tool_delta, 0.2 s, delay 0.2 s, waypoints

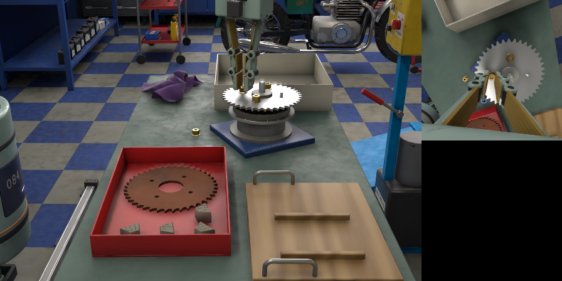R 77 415 1298, 0 100 0, 87 0 -49, 16. Camera 561, 0 41 91, 100 1 0

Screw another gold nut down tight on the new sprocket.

R500500500499501562509
